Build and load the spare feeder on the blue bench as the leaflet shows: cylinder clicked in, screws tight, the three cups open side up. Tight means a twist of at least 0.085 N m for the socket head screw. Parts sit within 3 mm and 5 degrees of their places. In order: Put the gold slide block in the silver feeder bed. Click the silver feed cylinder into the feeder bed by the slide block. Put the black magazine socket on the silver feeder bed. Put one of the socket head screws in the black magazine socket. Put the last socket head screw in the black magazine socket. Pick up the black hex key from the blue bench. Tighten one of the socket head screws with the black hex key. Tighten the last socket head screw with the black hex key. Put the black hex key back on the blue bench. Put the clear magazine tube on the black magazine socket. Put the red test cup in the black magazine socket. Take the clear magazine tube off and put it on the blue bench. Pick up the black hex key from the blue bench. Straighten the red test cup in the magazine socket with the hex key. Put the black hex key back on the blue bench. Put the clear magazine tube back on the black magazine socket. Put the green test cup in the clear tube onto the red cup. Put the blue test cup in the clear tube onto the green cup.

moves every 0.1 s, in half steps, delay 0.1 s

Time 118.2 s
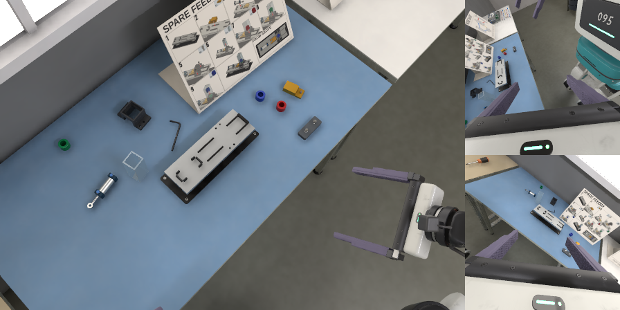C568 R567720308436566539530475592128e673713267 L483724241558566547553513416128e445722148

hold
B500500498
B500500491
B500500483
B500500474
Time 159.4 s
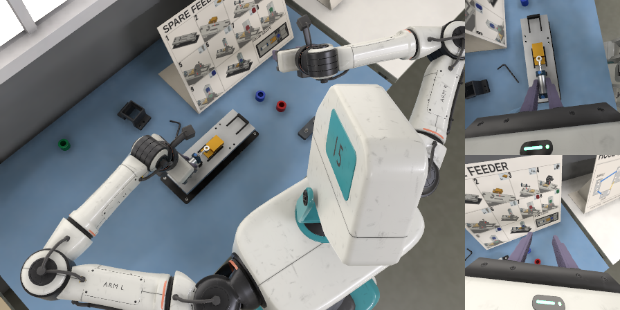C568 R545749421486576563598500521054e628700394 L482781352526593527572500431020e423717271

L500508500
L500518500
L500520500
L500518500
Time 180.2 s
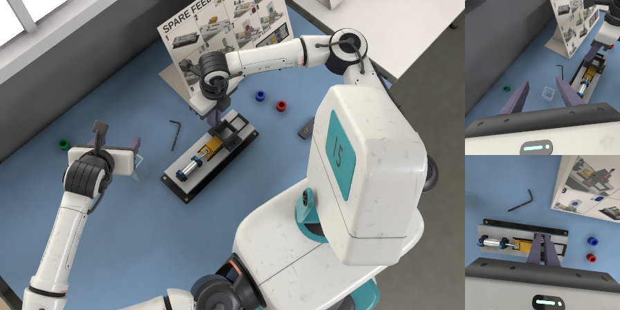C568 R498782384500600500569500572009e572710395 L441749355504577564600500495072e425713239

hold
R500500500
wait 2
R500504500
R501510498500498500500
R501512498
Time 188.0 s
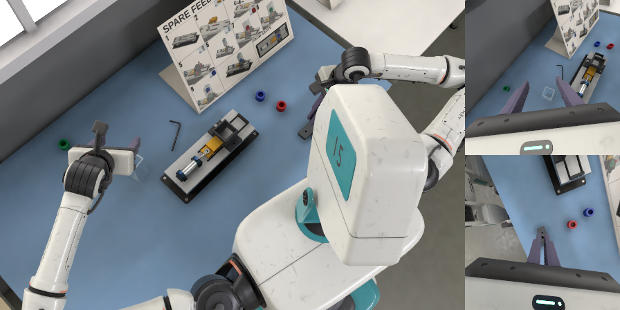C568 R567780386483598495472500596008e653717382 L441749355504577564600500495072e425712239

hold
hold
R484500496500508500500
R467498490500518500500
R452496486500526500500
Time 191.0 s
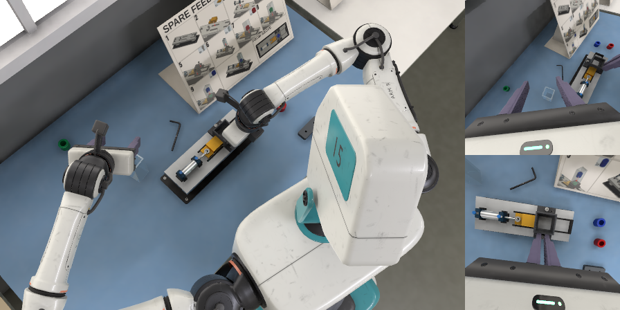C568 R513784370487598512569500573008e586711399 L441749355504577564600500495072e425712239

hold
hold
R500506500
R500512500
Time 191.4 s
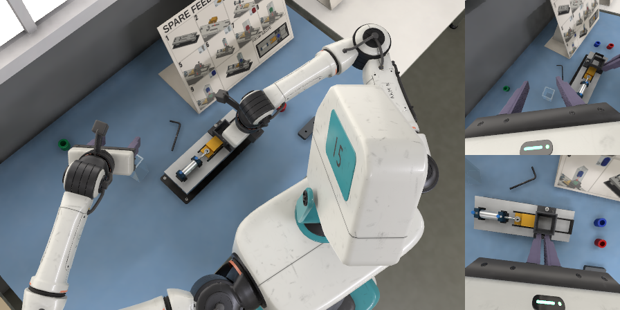C568 R513785370487598512569500573008e586712399 L441749355504577564600500495072e425712239

R500510500
hold
hold
R499502497500500500524 L514518514497502501460
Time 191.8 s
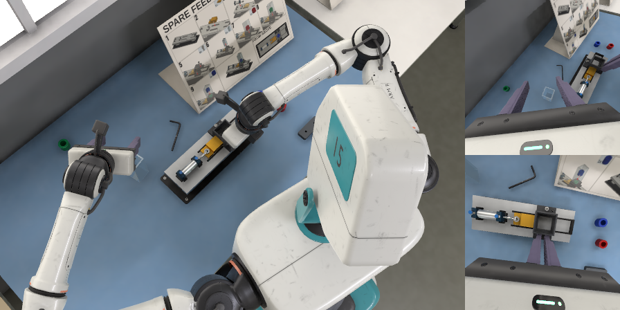C568 R513786370487598512569500573008e586712399 L441749355504577564600500495072e425712239

L531538526496504500500
L544556538496506500500
L551566547496508500500
L556572551494510500500
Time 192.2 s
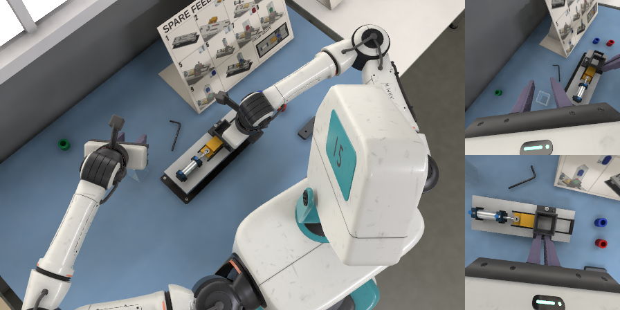C568 R513786370487598513569500573027e586712399 L450760363506579561600500490032e423713250

R500498500 L558572551494510500500
R502478501 L560572550495510502500
R503456503 L557570549495510502500
R508438512499498504500 L550560544496510500500
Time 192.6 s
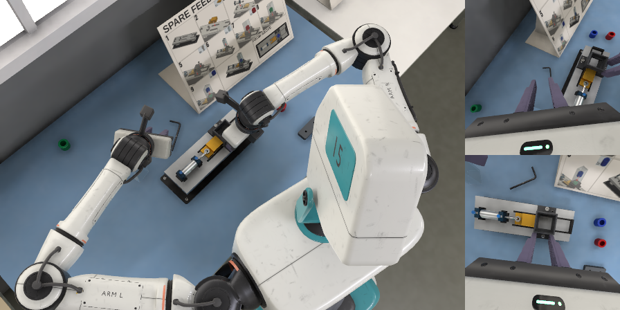C568 R513781370487598512569500573032e587710399 L463777374510582556598500482032e423716269

R518430521497494509500 L541548534497508501500
R533440544494488515500 L525528520
R541456562495484519500 L510512508
R545464570498482523500 L501502503500500500500
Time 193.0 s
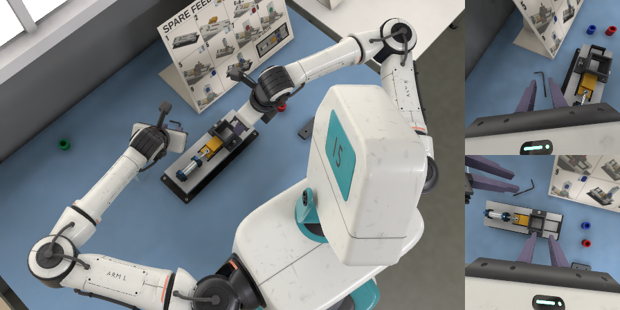C568 R519768379475597508562510578032e606708400 L469784379512583555598500479032e424719278

R543464574502484524500
R545464574508486524500e613512471
R544462576512486524500 L500500500
R544462576518486521500
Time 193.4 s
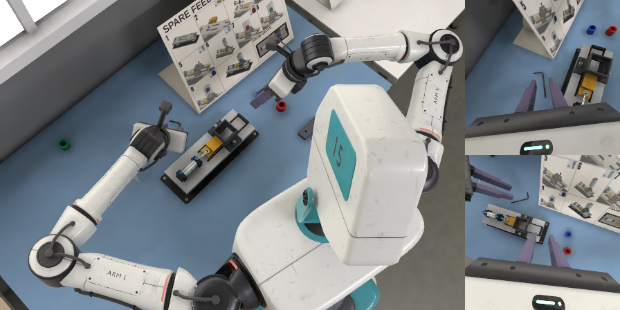C568 R529760396456590508549516585032e632712395 L469784379512583554598500479032e424719278

R544464578523488519500
R542464575526490516500
R541466568527492514500
R533472555524494511500
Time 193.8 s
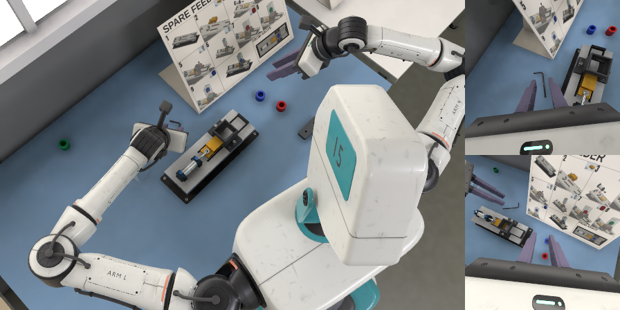C568 R538752413444580520541506591032e648715386 L469784379512583554598500479032e424719278

R523480541517496506500
R511490521509498503500
hold
hold
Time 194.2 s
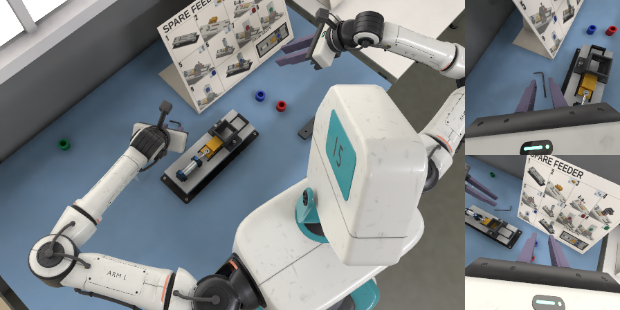C568 R542749418441576525538500592032e652716383 L469784379512583554598500479032e424719278

hold
hold
L502522505
L503546510
L503556510500502500500e505522515
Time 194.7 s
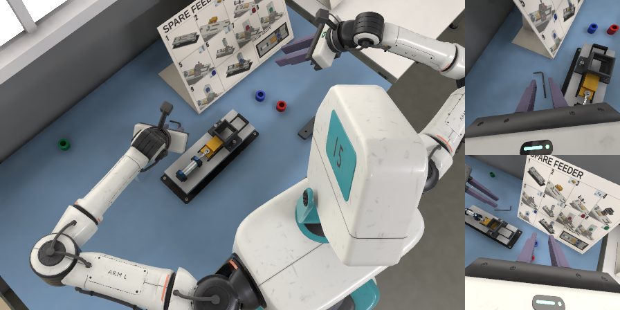C568 R542749418441576525539500592032e652716383 L469789380512583554598500479032e425721279

L503552510e505518515
L502542505
L501532503
L499518502
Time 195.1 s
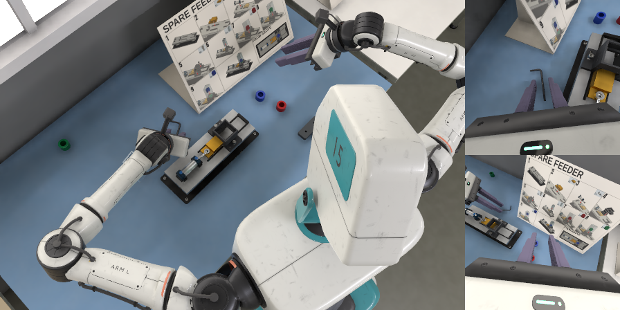C568 R542749418441576525539500592032e652716383 L470799382512583554597500478032e426725282

L500510500
L500504500
hold
hold
L500504500498500499468
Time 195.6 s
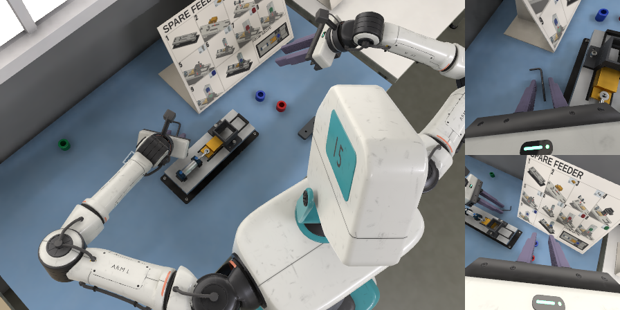C568 R542749418441576525539500592032e652716383 L470800382512583554597500478032e426726282

hold
L500504500500500500500
hold
hold
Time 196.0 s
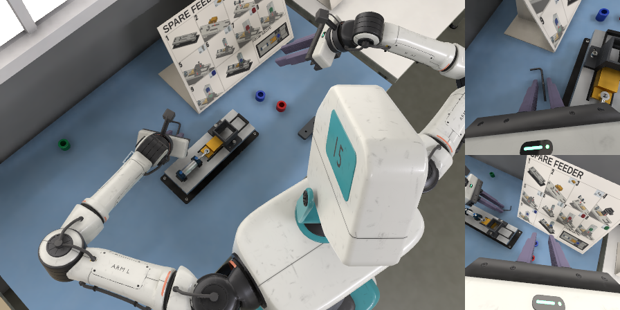C568 R542749418441576525539500592032e652716383 L469800382512583554597500478005e426726282

L503504499
L503494499
L503478499
L500456500
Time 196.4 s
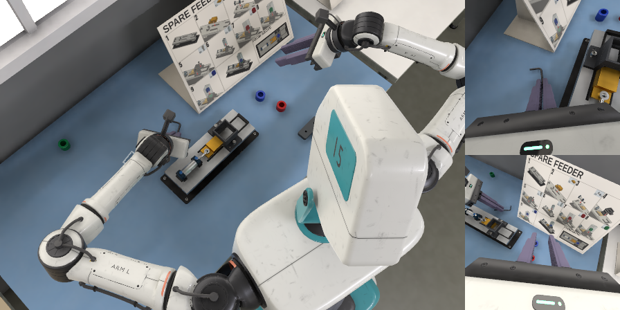C568 R542749418441576525539500592032e652716383 L470799382512583554597500478004e426725281

L498446495
L498444495
L500450496
Re500500500 L499464497e500478496
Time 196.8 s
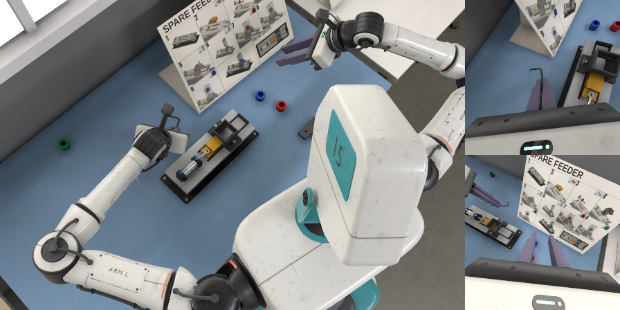C568 R542749418441576525539500592032e652716383 L470787381512583554597500478004e425720279

hold
L500498500
hold
hold
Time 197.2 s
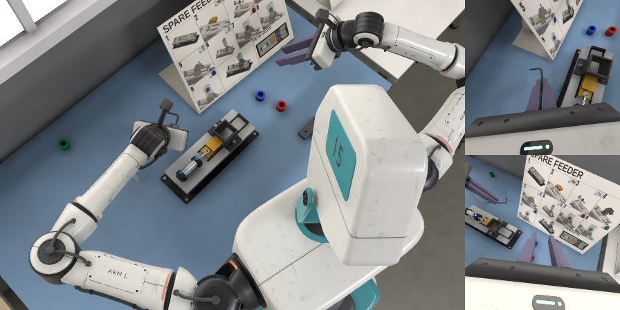C568 R542749418441576525539500592032e652716383 L469784381512583554597500478004e425718279

R498498495504492500496 L510494502502508494500
R493496489508484501500 L520486503504514489500
R489494483513478500500 L529480502506520485500
R486492480517472500506 L535478502509526482500
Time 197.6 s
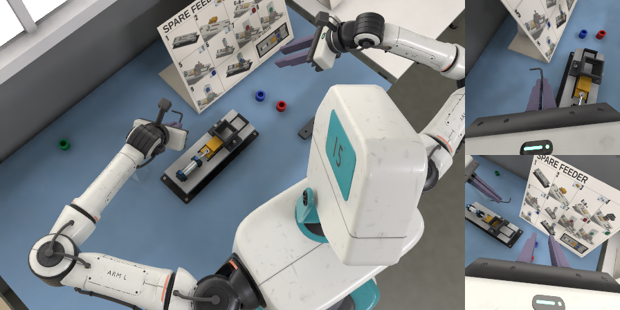C568 R540748416438575523528494596028e653716382 L474781381524581554595494468004e424719277

R485492477519468501500 L537474503510528478500
R485492477518468503500 L537472503510528478500
R488492476518468503500 L539472504510530478500
R488492476519468501500 L538472501510530480500
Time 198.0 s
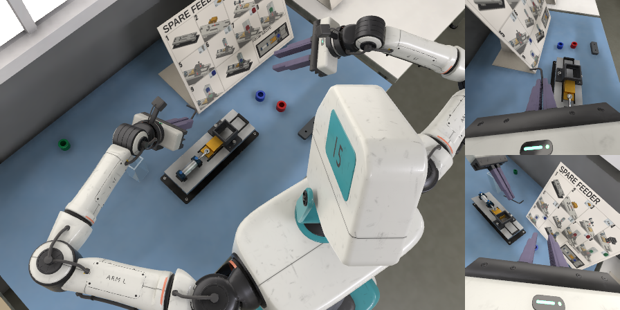C568 R537746411432571518505480598028e654717381 L482775382548571552583482447004e424724276

R486492475519468501500 L538472501510528480500
R486492475516468502500 L538472501508528479500
R487492478517468500500 L538472501508528477500
R487492478519468501500 L539472499510530478500
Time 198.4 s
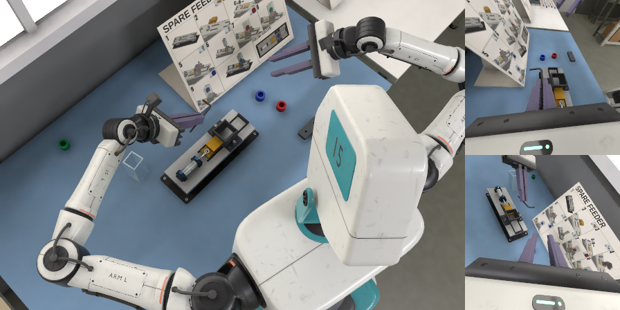C568 R534744405428569510481466592028e654717382 L490769382569558544566474429004e426731280

R486492475518468503500 L537472499510530480500
R488494474516468502500 L537470499510528480500
R489494477517468500500e494494504 L535470498510528480500
R488492476519468501500 L533472497508528479500
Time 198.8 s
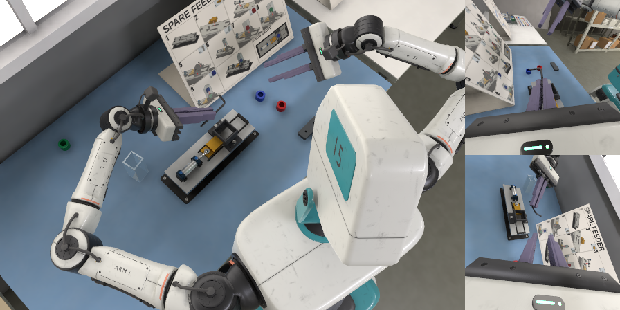C568 R531743400426567502460454579028e652717383 L499762382585543530544472415004e430737287

R488492476519468501500 L533472497508528479500
R489494477519468501500 L535472498510528478500
R489494477518468503500 L533472497510528480500
R488492476516470502500 L531472497507526481500
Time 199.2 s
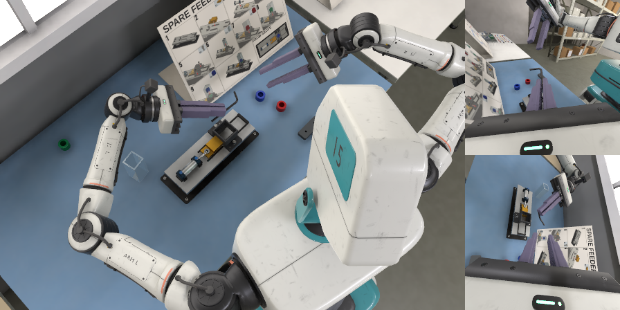C568 R529741395426567493443443559028e650716385 L506756381596527512519473406004e436742298

R488492474517470500500 L525476496506522483500
R489494477519468501500 L518484498505516487500
R489494477519468501500 L509492499502508494500
R488494476519468501500
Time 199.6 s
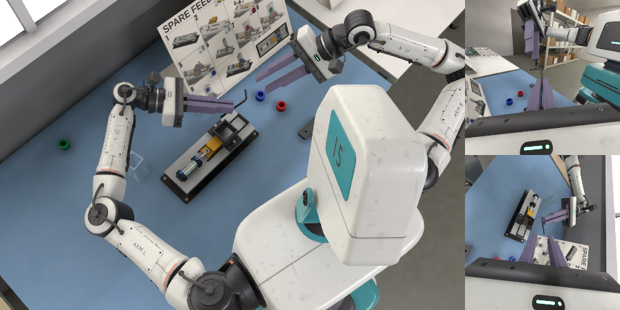C568 R526740389428568485432436535028e646716388 L510752381598517501505475403004e442743305

R484498473516470502500
R479506475515472501500
R467526479511482500500e470500519
R455542483e465502519
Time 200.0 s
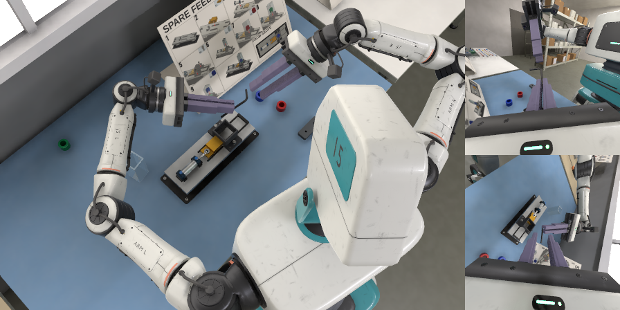C568 R521742384431570479427432513028e639716392 L510752381598518501505475403004e442743305

R456544486e470510517
R467536490e474506512
R482518496e489506507
Re497500501
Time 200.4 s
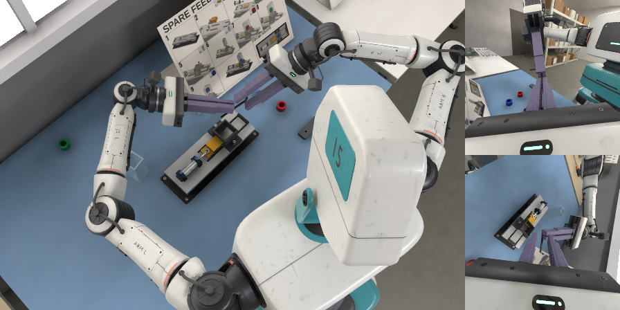C568 R514749382431570479427433513028e634718394 L510752381598518501505475403004e442743305

hold
hold
R500500500500500500472
hold
hold
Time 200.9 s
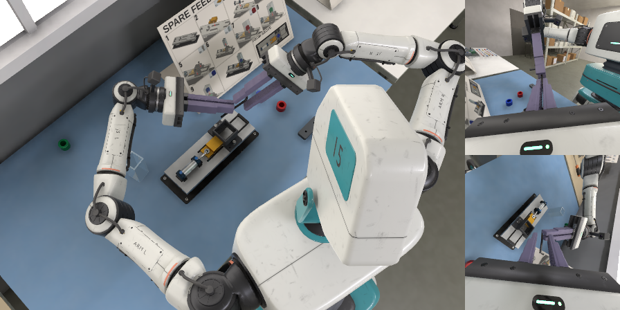C568 R514749382431570479427432513028e634717394 L510752381598518501505475403004e442743305

hold
hold
L502500501
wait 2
L502500501500500500525
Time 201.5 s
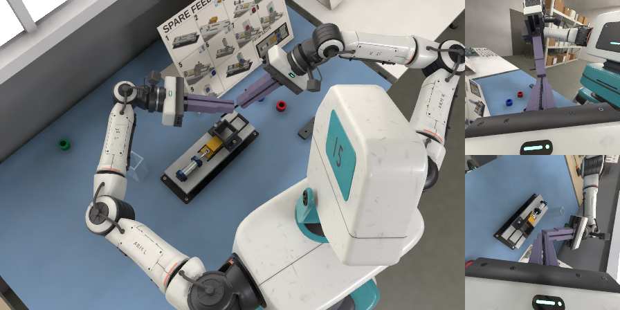C568 R514749382432570479427433513004e634717394 L510752381598518501505475403004e442743305

hold
hold
hold
hold
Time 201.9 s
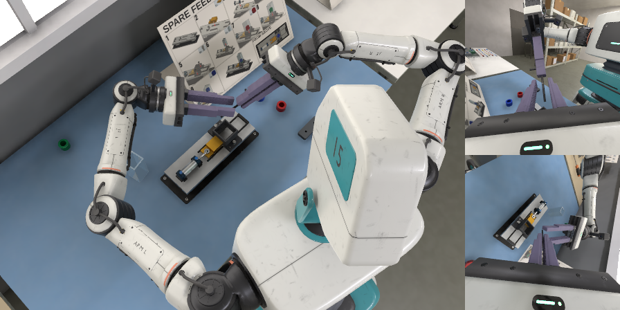C568 R514749382431570479427432513004e634717394 L510752381598518501505475403029e442743305

hold
L485496499
L463488501
R508500501 L441492493
R524498505501498496500 L428508475
